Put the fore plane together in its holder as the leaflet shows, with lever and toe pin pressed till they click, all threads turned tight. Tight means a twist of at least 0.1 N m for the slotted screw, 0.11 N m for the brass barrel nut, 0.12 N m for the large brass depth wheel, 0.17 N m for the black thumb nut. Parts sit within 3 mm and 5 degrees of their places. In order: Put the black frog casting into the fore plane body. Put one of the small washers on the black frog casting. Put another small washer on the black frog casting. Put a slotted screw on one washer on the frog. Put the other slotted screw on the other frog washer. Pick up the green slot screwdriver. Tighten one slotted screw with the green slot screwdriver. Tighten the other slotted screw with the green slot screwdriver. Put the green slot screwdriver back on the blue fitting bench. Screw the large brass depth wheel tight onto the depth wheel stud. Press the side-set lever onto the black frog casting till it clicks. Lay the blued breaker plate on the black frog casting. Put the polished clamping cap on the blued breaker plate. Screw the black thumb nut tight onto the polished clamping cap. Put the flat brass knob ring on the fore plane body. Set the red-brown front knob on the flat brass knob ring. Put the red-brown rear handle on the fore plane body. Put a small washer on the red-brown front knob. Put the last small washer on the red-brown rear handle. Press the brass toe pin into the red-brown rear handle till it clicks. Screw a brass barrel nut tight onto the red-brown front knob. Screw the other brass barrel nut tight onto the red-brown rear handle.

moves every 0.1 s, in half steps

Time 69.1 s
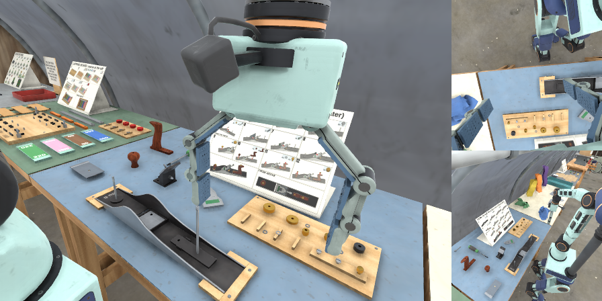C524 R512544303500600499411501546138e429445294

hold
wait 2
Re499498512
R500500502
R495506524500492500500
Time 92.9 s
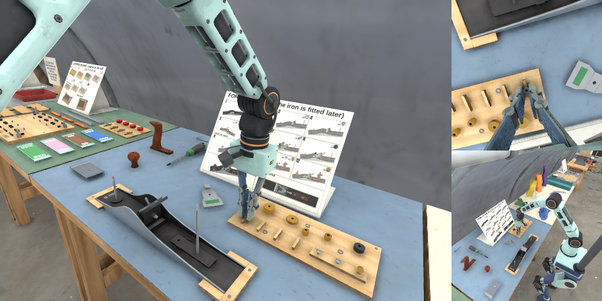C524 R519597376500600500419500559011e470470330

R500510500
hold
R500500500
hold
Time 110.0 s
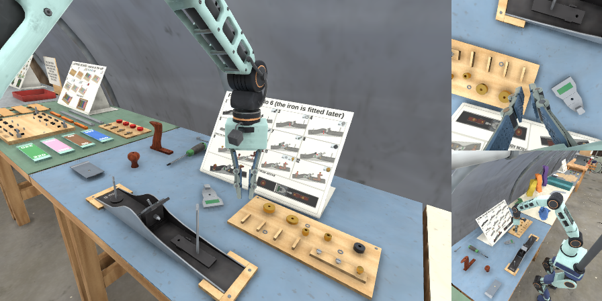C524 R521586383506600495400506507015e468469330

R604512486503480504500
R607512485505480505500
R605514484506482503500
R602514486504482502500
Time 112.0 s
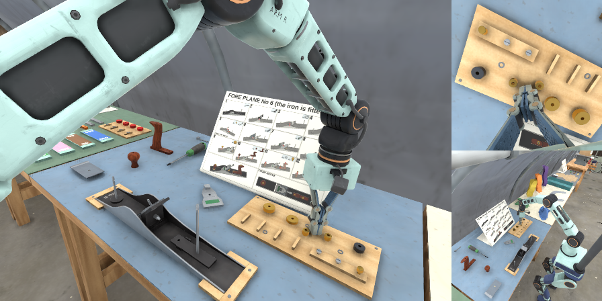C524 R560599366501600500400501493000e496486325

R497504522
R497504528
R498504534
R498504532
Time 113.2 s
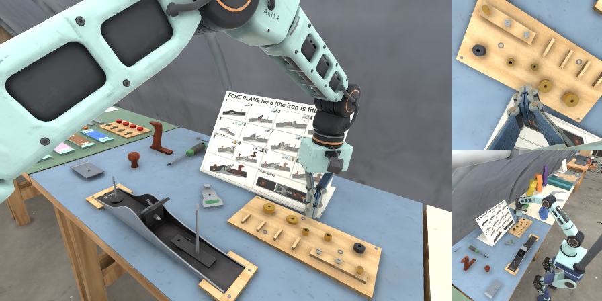C524 R559593375501600500401501486000e494486327

R475490539500434500500
R478516536500440500500
R485534522500460500500
R493526511502480500500
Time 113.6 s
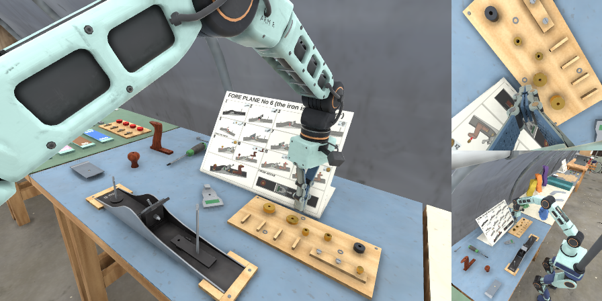C524 R554595382501600500417500445000e494488329

hold
R500500500500500500500
hold
hold
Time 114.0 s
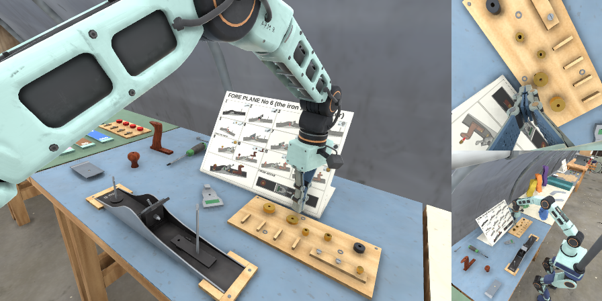C524 R554596383500600500418500442000e495489329

R500506498
R500514500500498500500
R500518502
R502516500500498500500
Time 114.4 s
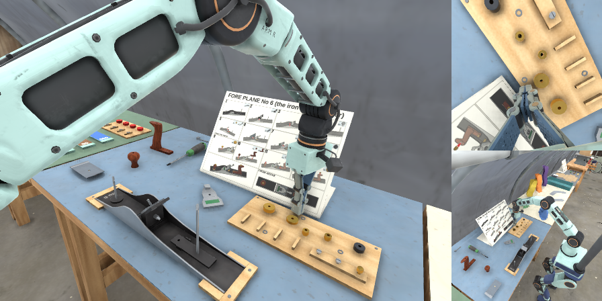C524 R554598383500600500419500442000e495490329

R504510497
R507504493
R512502485
R515502480
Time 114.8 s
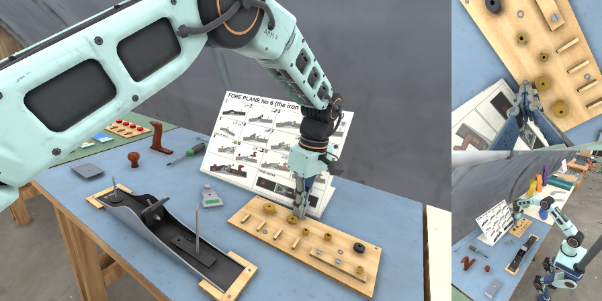C524 R555599382500600500419500441000e496491329

R519502474
R522502470
R522502466
R520502470
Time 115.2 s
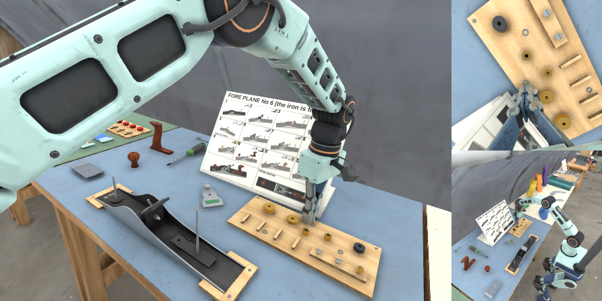C524 R560599375500600500419500441000e498490326

R512502483
hold
hold
hold
R500500500
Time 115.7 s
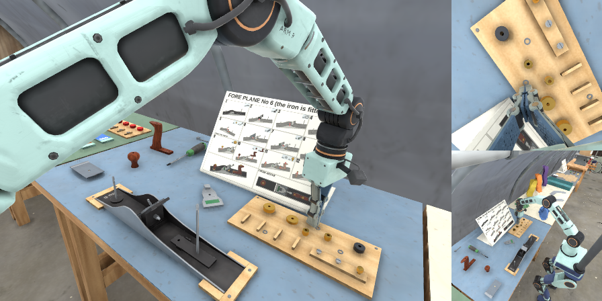C524 R561599373500600500419500441000e499490324

R500500500500496500500
R496500498500480500500
R494502497500466500500
R493502495500458500500
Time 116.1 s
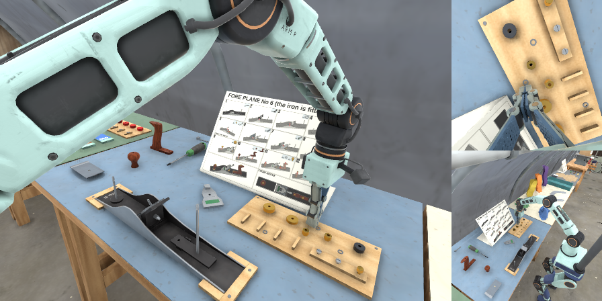C524 R561599373501600500431500428000e500489323

R493500493500456500500
R493500493502458500500
R495500495502464500500
R501500494500480500500
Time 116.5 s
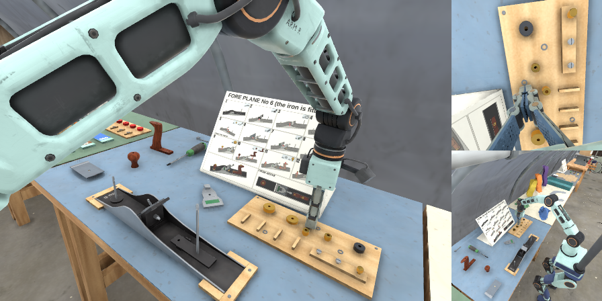C524 R559599371500600501455501411000e501487320

R509502495
R519502492
R528502487500500500500
R532502482
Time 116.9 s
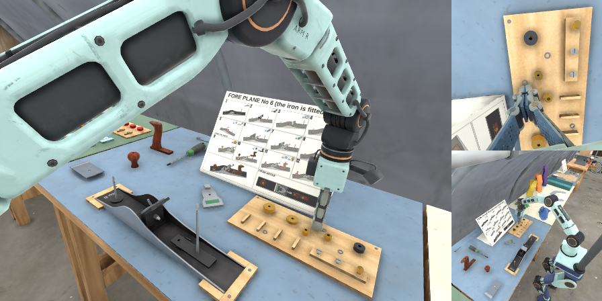C524 R563599370500600500455500410000e502489319

R539502480
R539502480
R539502480
R539502480
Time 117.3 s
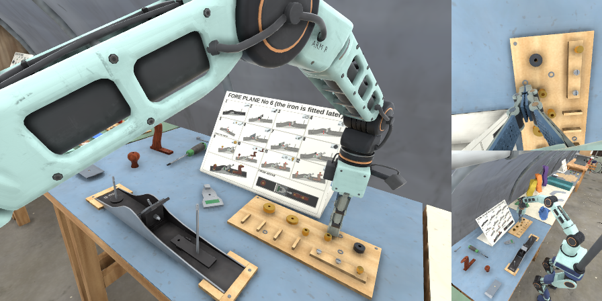C524 R572599365500600500455500411000e506493317

R538502482500500500500
R536502482
R532502484
R521502490
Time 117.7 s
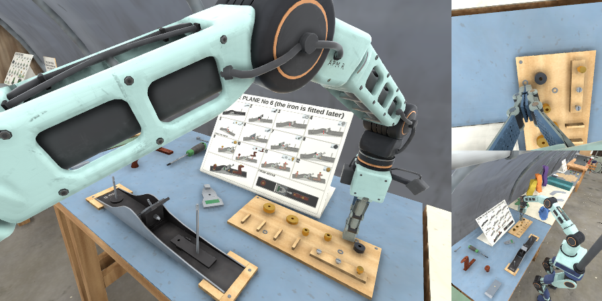C524 R580599361500600500455500411000e510498316

hold
hold
hold
R500500500
hold
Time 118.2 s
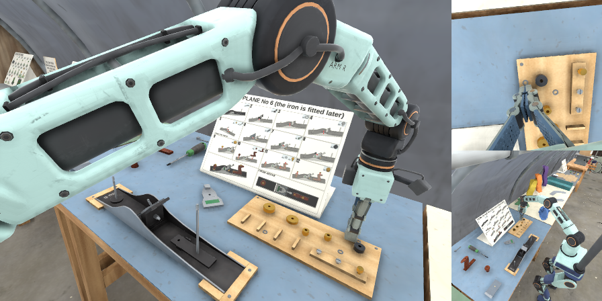C524 R580599361500600500455500411000e511499316

R498500498500496500500
R498500496
R505500495500496500500
R513502493500498500500
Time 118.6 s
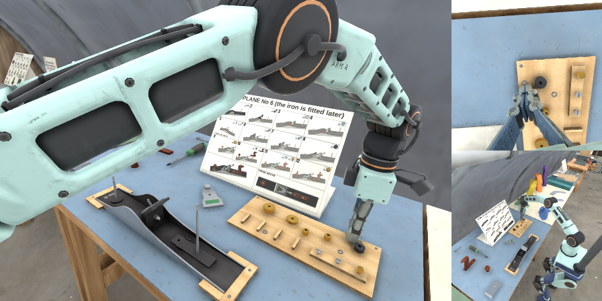C524 R581599360500600500458500409000e511499315

R519502492
R524502489
R528502487
R526502487
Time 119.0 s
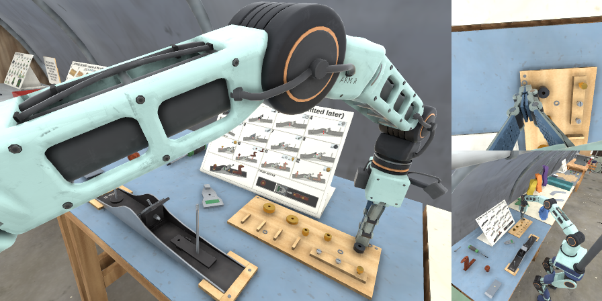C524 R586599358500600500458500409000e513503314

R515502492
hold
hold
hold
R504500498
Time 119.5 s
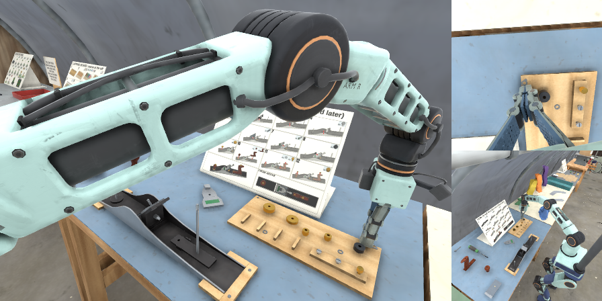C524 R587599357500600500458500409000e514505314

R508500497500498500500
R509500495
R508500497500498500500
R508500497500496500500
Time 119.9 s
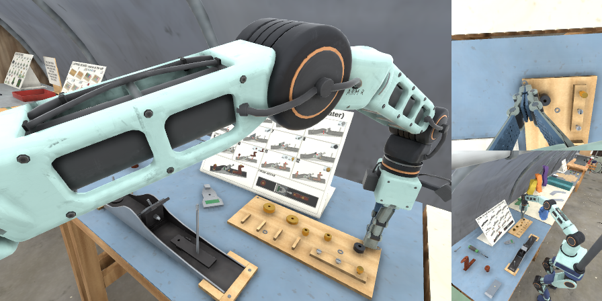C524 R589599356500600500459500409000e515506314

R506500497
R504500497
hold
hold
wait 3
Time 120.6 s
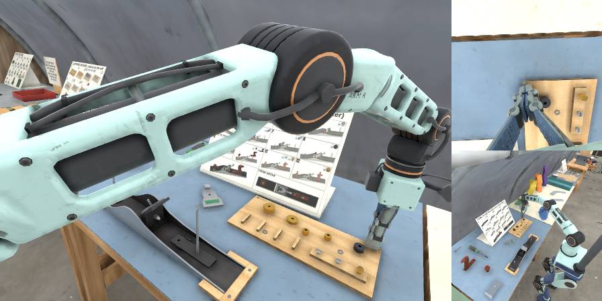C524 R590599355500600500460500408000e515507313

R496500502
R494498503
R496498503
hold
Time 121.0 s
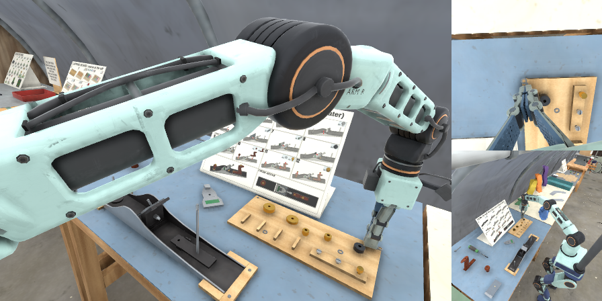C524 R589599356500600500460500408000e515506314

hold
R498488500500500500522
R498478500500498498500
R502482498500486484500
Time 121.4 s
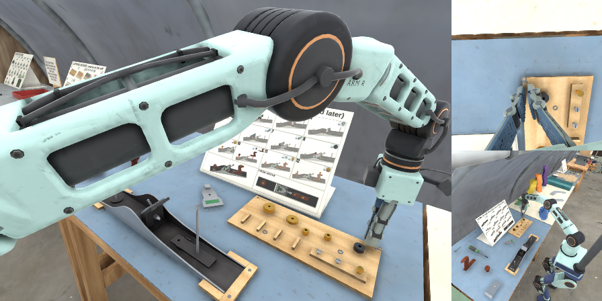C524 R589596356502600500462501408013e514504313

R507494495500472468500
R509496491496458453500e443402501
R512498487491452444500
R511498489488458450500
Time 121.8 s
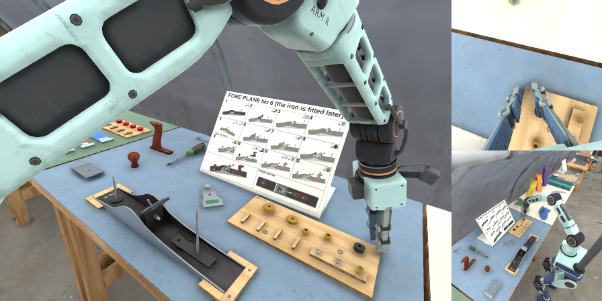C524 R591596354537593502494505400022e503485313

R509498491489464458500
R504498497493480475500
hold
hold
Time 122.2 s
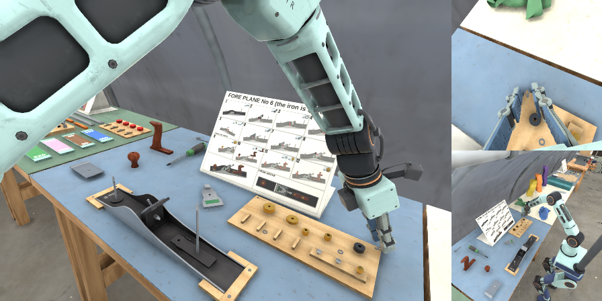C524 R592595353550586504507501400022e496480318

hold
R504508502
R509516505
R510518503
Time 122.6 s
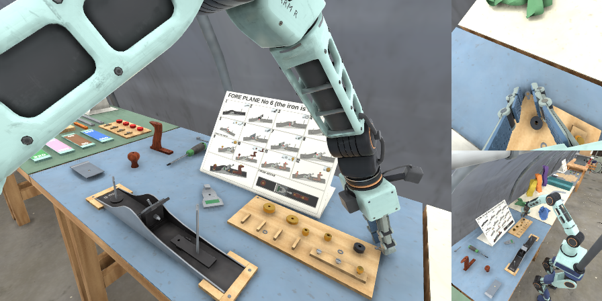C524 R593598354550587504507500400022e497482318

R508512501
R504506500
hold
hold
hold
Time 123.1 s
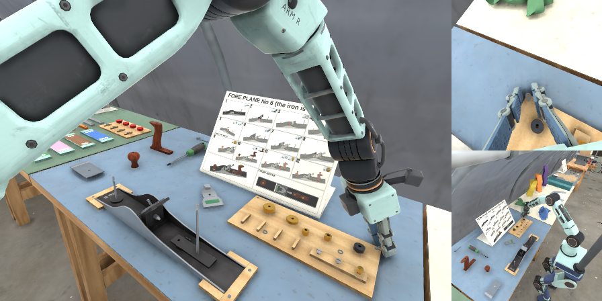C524 R594599354550587504507500400022e498483319

R500500500500500500488
hold
hold
hold
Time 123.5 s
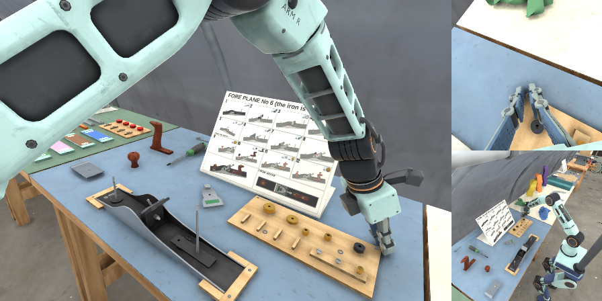C524 R594599354550586504507500400012e498483319

R498500500500498502497
hold
R498494500500500500500
R498486500
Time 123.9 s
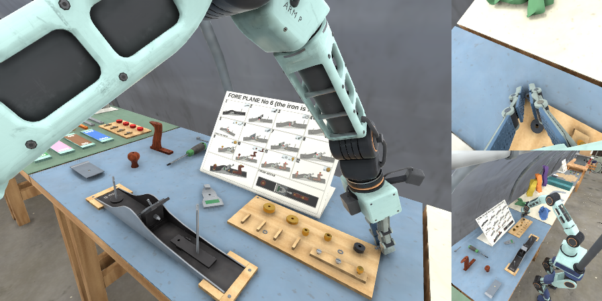C524 R594598354550587504508500400011e498483318

R500478500
R502476498
R502482500
hold
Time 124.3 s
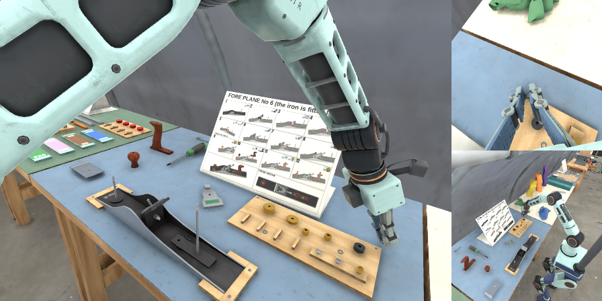C524 R594594354550587504508500400011e497481317

hold
hold
hold
R481490508507524509500
R464480516514548520500
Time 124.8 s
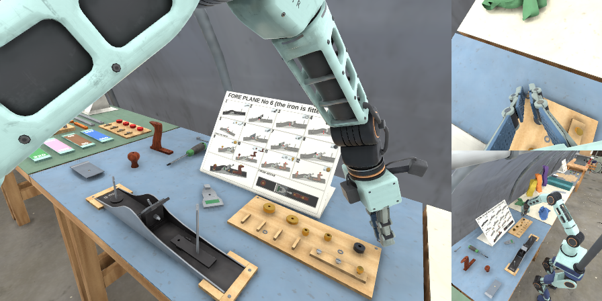C524 R591592355546589501495504400011e497480317

R455472523515562524500
R451474522513568524500
R445474526509572523500
R439476525508572521500
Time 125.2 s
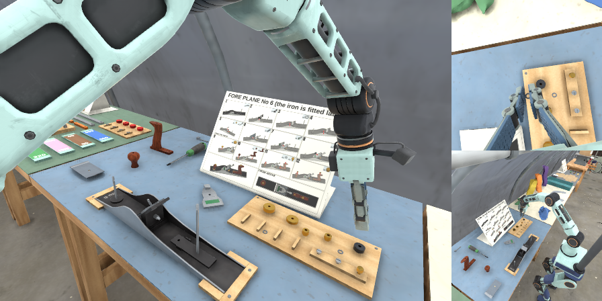C524 R580586360528596491445508417011e494481322

R428482526504574519500
R418486526500574518500
R408494527496572516500
R402502525492568513500e471512541
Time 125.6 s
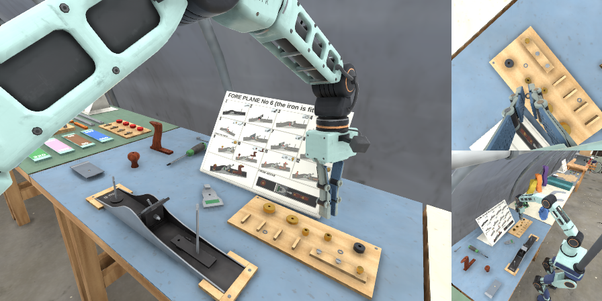C524 R561584365509598481409500458011e490484329

R398506526491566511500
R398510526487566509500
R399514522483568508500
R400518524479570508500
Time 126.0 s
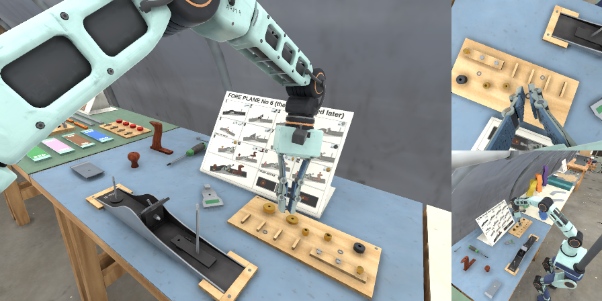C524 R542586370494596472400494501011e483486337

R403518523475572505500
R409520519473570503500
R428518516475558503500
R448514510480544502500
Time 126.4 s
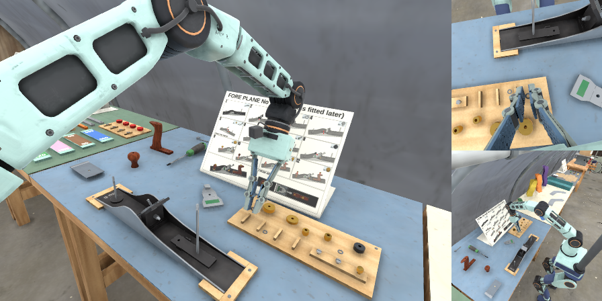C524 R521591375474589462416498554011e480494344

R469510504488524501500
R490502501
hold
hold
